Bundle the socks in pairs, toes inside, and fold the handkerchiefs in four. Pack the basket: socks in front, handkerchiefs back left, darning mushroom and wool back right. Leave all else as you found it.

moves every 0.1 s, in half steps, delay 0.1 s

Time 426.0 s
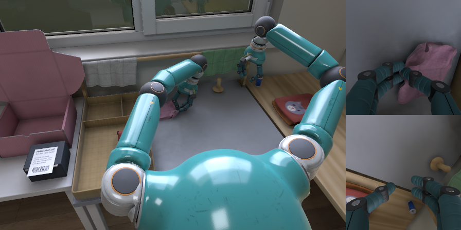C541 R575635468497598517434485574027t500478646i512521646m488521647e628603409 L504672460468595494407468482000t500505643i512494645m488494645e478613404

L520500491502500490500
L513500492501500492500
hold
L502500500
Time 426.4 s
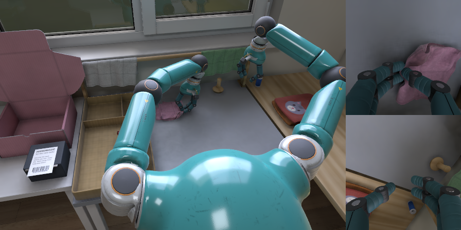C541 R575635468497598517434485574027t500478646i512521646m488521647e628603409 L508672458476597495405475481000t500505643i512494645m488494645e474611404

hold
L500500500
hold
L502500500t500495498i500504499m500504499
L506500501t500503500i500498500m500498500
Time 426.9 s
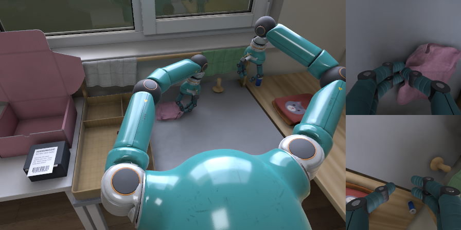C541 R575634468497598517434485574027t500478646i512521646m488521647e628603409 L508672458477597495405476481000t500505643i512494645m488494645e474611404

L506500501t500509502i500493501m500492501
L506500501i500493501m500493501
L506500501t500511502i500490501m500490501
L506500501t500505501i500495501m500495501
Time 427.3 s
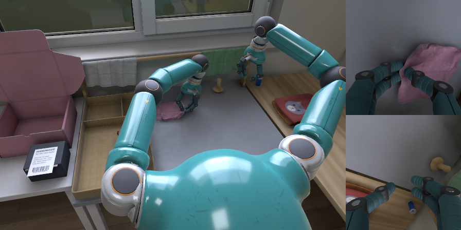C541 R575634468497598517434485574027t500478646i512521646m488521647e628603409 L509672459477597495405476481005t500512645i512489646m488489646e476612404

L506500501t500507500i500493500m500493500
L506500501t500503500i500496500m500496500
L504498503t500505500i500495500m500495500
L502494502i500496500
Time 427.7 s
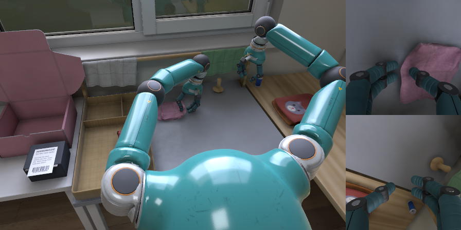C541 R575634468497598517434485574027t500478646i512521646m488521647e628603409 L511672459477597495405476481020t500519646i512482646m488482647e477612404

L500488500t500504500i500496500m500496500
L500478498
L500464500i500499500
L500452500
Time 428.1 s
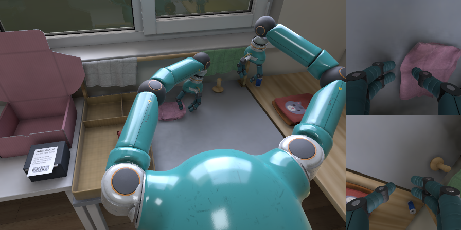C541 R575635468497598517434485574027t500478646i512521646m488521647e628603409 L511669459477597495405476481028t500523646i512478646m488478647e478611403

L500448500
L500444500
L502452500
L502464500
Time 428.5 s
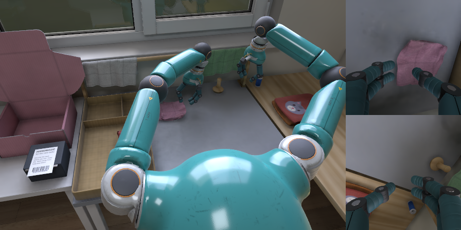C541 R575634468497598517434485574027t500478646i512521646m488521647e628603409 L511658459477597495405476481030t500524646i512478646m488477647e480606402

L500482500
L498494500
hold
hold
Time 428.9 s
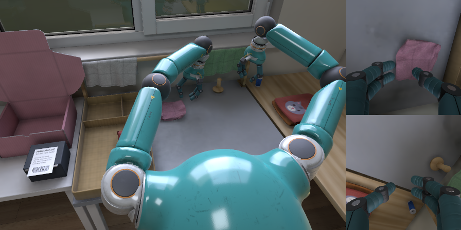C541 R575635468497598517434485574027t500478646i512521646m488521647e628603409 L511653459477597495405476481030t500524646i512478646m488477647e482604401

L490502500501500496500t500504500i500496500m500496500
L476506500501500492500t500512500i500487500m500488500
L466510498502500488500t500518500i500482500m500482500
L462510496502500486500
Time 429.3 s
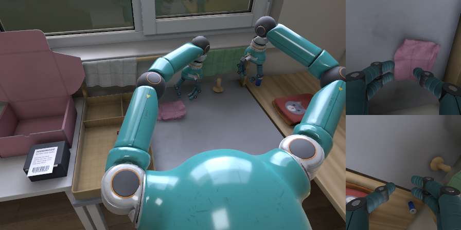C541 R575634468497598517434485574027t500478646i512521646m488521647e628603409 L509654459479598496404479481037t500528646i512474647m488474647e476603402

L460510495503500484500m500491500
L460510495503500484500
L460510497503500484500
L460510497503500484500
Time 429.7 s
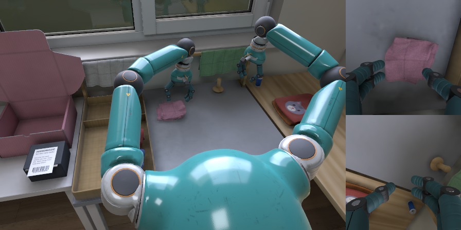C541 R575634468497598517434485574027t500478646i512521646m488521647e628603409 L501656458490599498402490481065t500542646i512460646m488460647e458602402

L466508496502500488500
L476506498501500492500
L488504500501500494500
hold
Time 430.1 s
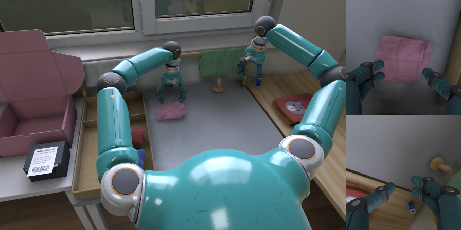C541 R575634468497598517434485574027t500478646i512521646m488521647e628603409 L494658458499600500402499481066t500542646i512459646m488459647e446603400

hold
hold
hold
L500504510504504501500t500495500i500505500m500505500
L502510523508508499500
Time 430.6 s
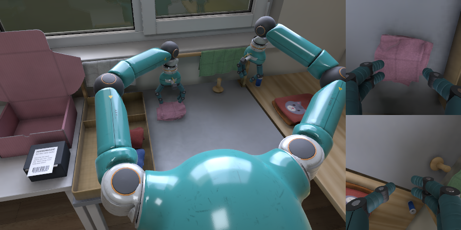C541 R575634468497598517434485574027t500478646i512521646m488521647e628603409 L493658458501600500402501481066t500542646i512459646m488459647e445603400

L503516533511512498500t500495500i500505500m500505500
L502518537511516496500t500495500i500505500m500505500
L502520539513516496500t500499500i500501500m500501500
L504522539513514496500t500495499i500503500m500504499
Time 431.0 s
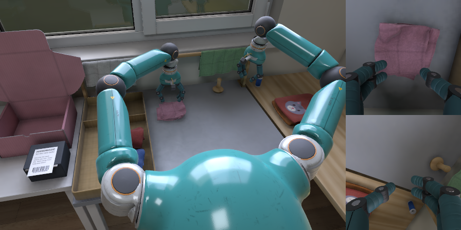C541 R575634468497598517434485574027t500478646i512521646m488521647e628603409 L494661464502600507401503490055t500537646i512465646m488464647e446606401

L504526537511510498500t500497500i500503500m500503500
L503532533506506499500t500495499m500504499
L502532525t500499500m500501500
L501526516
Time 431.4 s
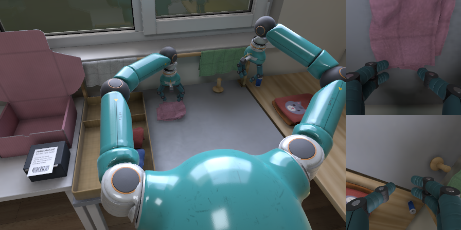C541 R575634468497598517434485574027t500478646i512521646m488521647e628603409 L494667472505599513400506498048t500533645i512467647m488468646e449610403

L501516508
hold
hold
hold
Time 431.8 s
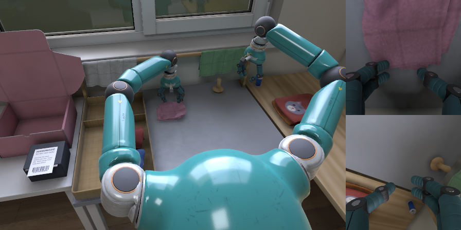C541 R575634468497598517434485574027t500478646i512521646m488521647e628603409 L495670475505599514400506498047t500532645i512468647m488468646e451613403

L500504500
L500508500
L500510500
L500508500
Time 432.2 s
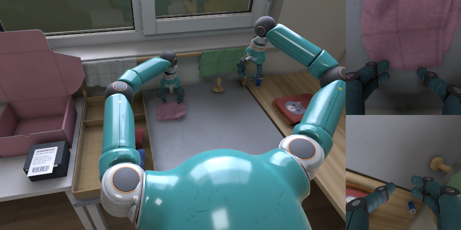C541 R575634468497598517434485574027t500478646i512521646m488521647e628603409 L495671475505599514400506498047t500532645i512468647m488468646e451613404

hold
L500502500
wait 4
L500502500
L502504500
L502506500
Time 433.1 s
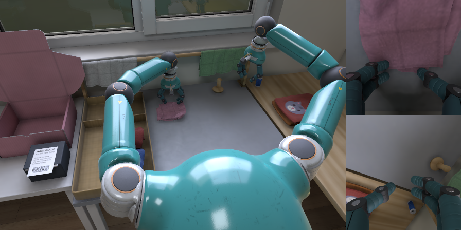C541 R575634468497598517434485574027t500478646i512521646m488521647e628603409 L495672475505599514400506498047t500532645i512468647m488468646e451614404

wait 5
L498504500t500503500i500497500m500498500
Lt500503501
L496504499500498500500t500506501i500494500m500496500
L494506499t500506501
L492506499500498500500t500509500i500495500m500496500
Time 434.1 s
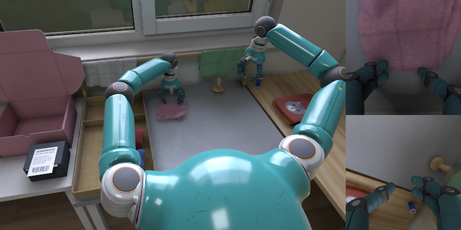C541 R575634468497598517434485574027t500478646i512521646m488521647e628603409 L495672475505599514400505498051t500534645i512466646m488467646e451613404

L492506499498496500500i500498500
L492506499498496502500t500510500i500497500m500496500
L492506499t500509500
L492504499500496500500t500510500i500496500m500495500
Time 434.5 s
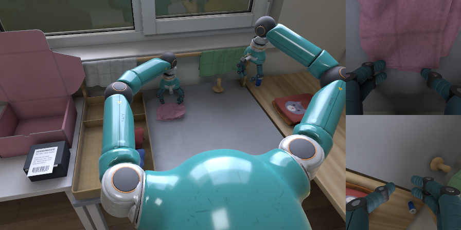C541 R575634468497598517434485574027t500478646i512521646m488521647e628603409 L493673474504599514400505495060t500540645i512462646m488463646e451613404

L492504499500496500500i500496500
L492506499t500507500i500494500m500495500
L492506499500498502500i500494500
L492504499498496502500t500507500i500492500m500496500
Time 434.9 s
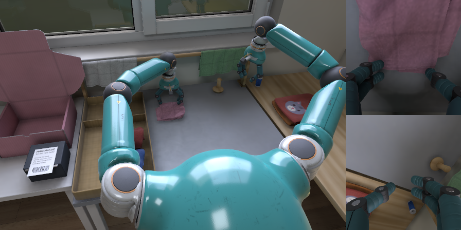C541 R575634468497598517434485574027t500478646i512521646m488521647e628603409 L492673474503599514400504494072t500547645i512459646m488458646e450613403

L492504499498496500500i500493500
L494506499i500494500
L496504497500498500500t500502500
Li500499500m500501500
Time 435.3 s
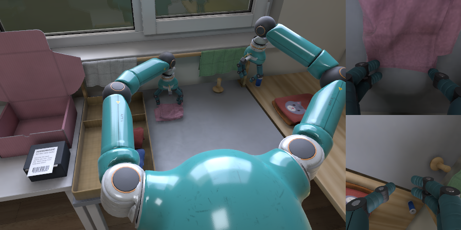C541 R575634468497598517434485574027t500478646i512521646m488521647e628603409 L491673474503599513400504491082t500552645i512451646m488455646e449613403

L498504500t500494500i500504500m500504500
Lt500488500i500508500m500507500
L500500500500500500500t500484500i500511500m500510500
L500490498m500507500
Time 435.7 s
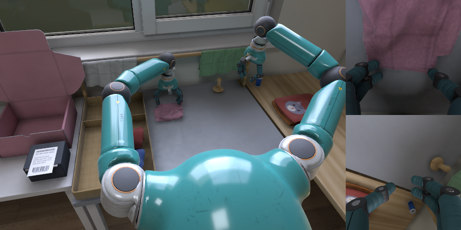C541 R575634468497598517434485574027t500478646i512521646m488521647e628603409 L491673474502599513400504491077t500549645i512453646m488458646e449613403

L501478494t500486499i500511500m500510499
L502470486496498499500i500509500m500508499
L504470478492494501500t500506500i500498500m500494500
L505472472489492502500t500510501m500491501
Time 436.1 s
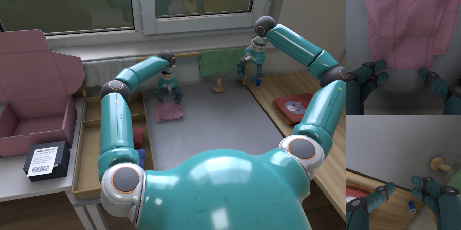C541 R575634468497598517434485574027t500478646i512521646m488521647e628603409 L491669472502599512401503490049t500532644i512465646m488468646e448611403

L504482478
L502492490498498500500
hold
hold
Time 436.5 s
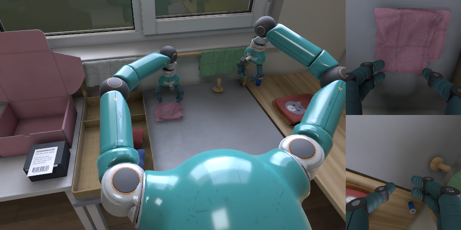C541 R575634468497598517434485574027t500478646i512521646m488521647e628603409 L492665468501600508401502486065t500542645i512460646m488460647e448608402

L501490480496496501500
L501478460492494501500
L500474451490494500500
L499478455490494500500
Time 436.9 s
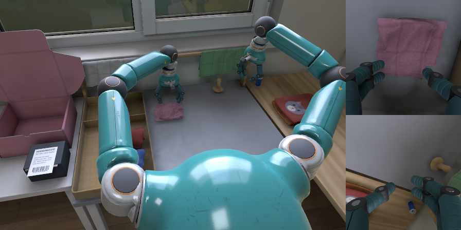C541 R575635468497598517434485574027t500478646i512521646m488521647e628603409 L492663463501600505401501484065t500542645i512460646m488460647e446606401

L502486474494496501500
L502494490
L500500498
hold
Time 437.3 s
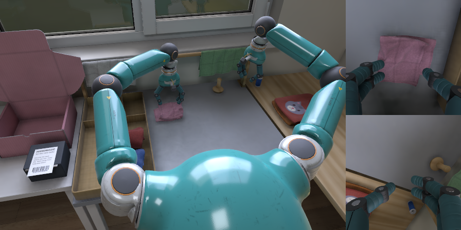C541 R575634468497598517434485574027t500478646i512521646m488521647e628603409 L492659457500600500402500481065t500542645i512460646m488460647e444604400

hold
hold
L500502502500508498500t500495500i500505500m500505500
L495502503503518496500
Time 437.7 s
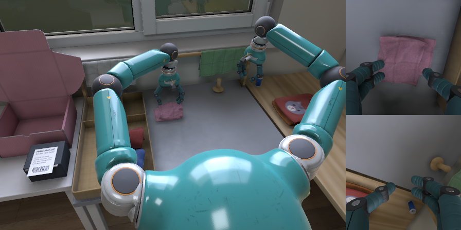C541 R575634468497598517434485574027t500478646i512521646m488521647e628603409 L492659457500600500402500482065t500542645i512460646m488460647e444604400

L493500505505528495500t500495500m500505500
L491500507505532495500t500495500i500505500m500505500
L491502507505534495500t500495500i500505500m500505500
L493502507505534495500t500499500i500501500m500501500
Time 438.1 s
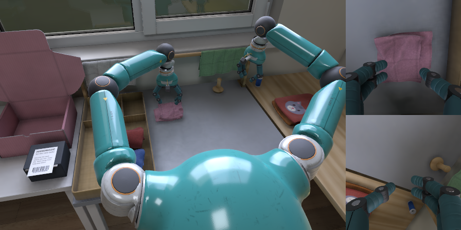C541 R575634468497598517434485574027t500478646i512521646m488521647e628603409 L490660458504600503400504503054t500536646i512466646m488465647e441605399

L491502507503534494500t500494499i500504500m500505499
L491502507503534492500t500498500i500501500m500502500
L493502507505534493500t500493499i500505500m500505499
L493502507505534495500t500501500i500501500m500500501
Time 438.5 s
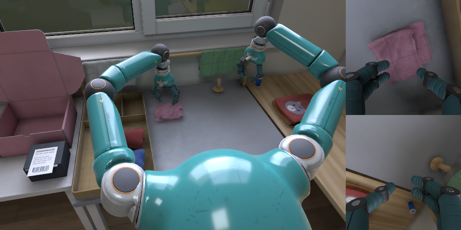C541 R575634468497598517434485574027t500478646i512521646m488521647e628603409 L489660460510599504405508529046t500532645i512468646m488469646e437607399

L491500507505534495500t500501500m500499500
L491500507505534495500i500499500
L493502507505534495500
L493502507503532492500
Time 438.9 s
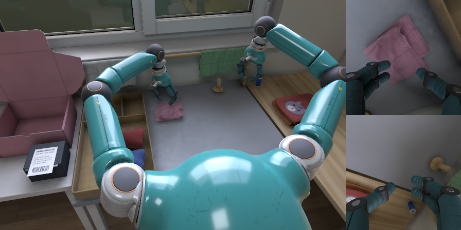C541 R575634468497598517434485574027t500478646i512521646m488521647e628603409 L487660461515599505416510553046t500532645i512470646m488469646e435609398

L491502507503532492500
L491502507505534495500
L493502507505534495500
L492502509505534495500
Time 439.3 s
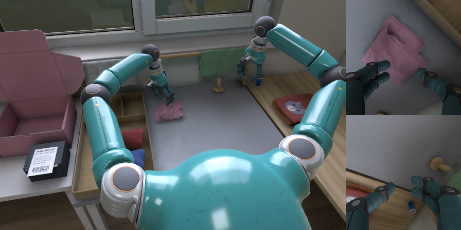C541 R575634468497598517434485574027t500478646i512521646m488521647e628603409 L486661463521598503432512573046t500532645i512469646m488469646e434611398

L493502507505534495500
L491500507505534495500
L491502507505534493500
L493504507503534492500
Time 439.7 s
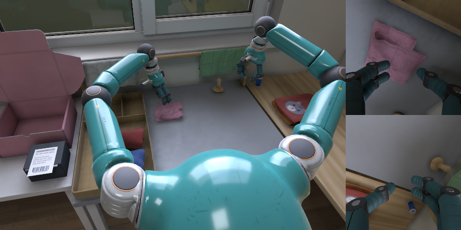C541 R575634468497598517434485574027t500478646i512521646m488521647e628603409 L484661464525597501454512588046t500532645i512469646m488469646e434613398

L493506507503534494500
L491508505505534495500
L488516502505534495500
L488524500505534495500
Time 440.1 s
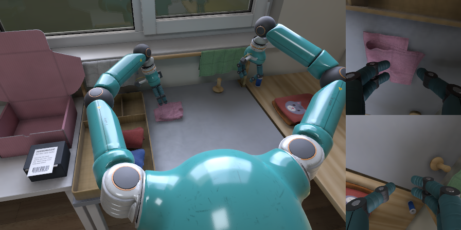C541 R575635468497598517434485574027t500478646i512521646m488521647e628603409 L482662465530595496478510597046t500532645i512469646m488469646e435616399

L488526498505534495500
L488524498505532495500
L490522498503528494500
L494516499503520496500
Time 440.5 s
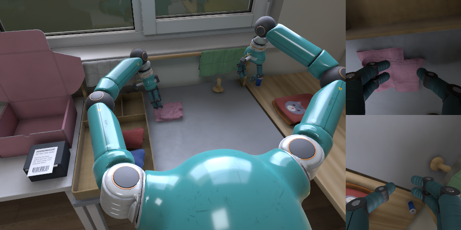C541 R575634468497598517434485574027t500478646i512521646m488521647e628603409 L479668465532594492503507600046t500532645i512469646m488469646e435620400

L496510499502510498500
hold
hold
hold
L500504500
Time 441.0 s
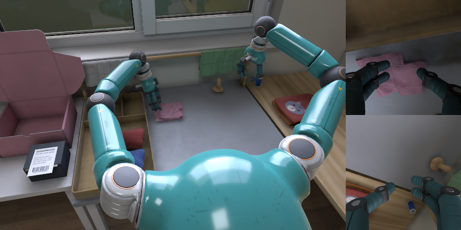C541 R575634468497598517434485574027t500478646i512521646m488521647e628603409 L479669465533594491510506599046t500532645i512469646m488469646e435621400

L500510500
L500514500
L500512500
L500508500
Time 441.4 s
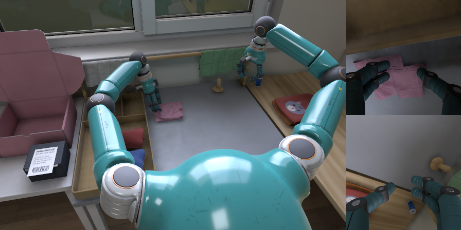C541 R575634468497598517434485574027t500478646i512521646m488521647e628603409 L479672465533594491510506599046t500532645i512469646m488469646e435622400

hold
hold
hold
hold
L500502500
L500504500
L500506500t500501501
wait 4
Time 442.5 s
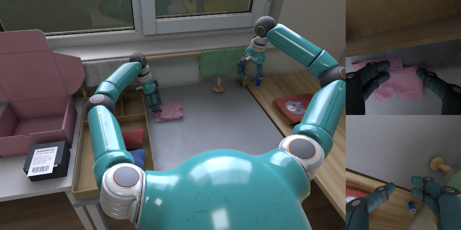C541 R575634468497598517434485574027t500478646i512521646m488521647e628603409 L479672465533594491510506599045t500531646i512469646m488469646e434623400

Lt500502500
L500508498502502500500
L500508498502502498500
Lt500502501
L500506500500500500500t500500501i500499501
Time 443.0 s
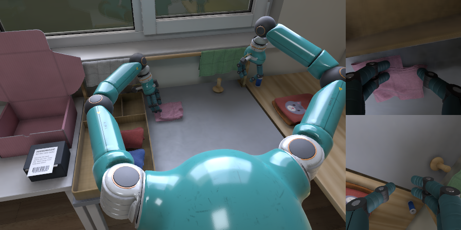C541 R575634468497598517434485574027t500478646i512521646m488521647e628603409 L479672465533594492511504599047t500533645i512470646m488469646e433623399

Lt500499500
hold
Li500499501
hold
Li500499502
L500508500498500500500i500498502
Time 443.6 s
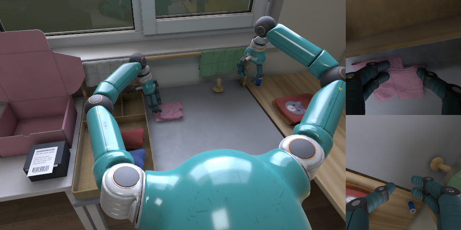C541 R575634468497598517434485574027t500478646i512521646m488521647e628603409 L479672465533594492511504599046t500532646i512470646m488469646e433623399

Lt500497500i500501501m500502500
L500508502498500500500t500492498i500505499m500506499
L501508504t500487497i500509498m500510498
L501506506t500486496i500511498m500511498
